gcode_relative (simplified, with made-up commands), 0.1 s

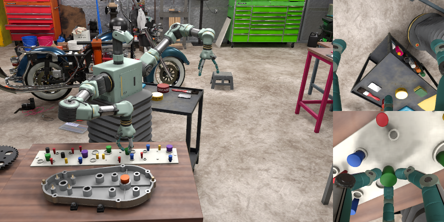R 340 -302 1033, 0 0 -100, -93 37 0, 26, tips 0 -21 146, 18 11 147, -18 11 147. L 413 436 1300, 0 0 -100, 0 -100 0, 142, tips 0 82 147, 71 -41 147, -71 -41 147. Base. Camera 1284 -1331 1909, -50 75 -42, 83 56 1

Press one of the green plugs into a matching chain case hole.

T1 G91 G1 X0.4 Y-1.0 Z6.0 A0.0 B0.0 C0.0 S10.4
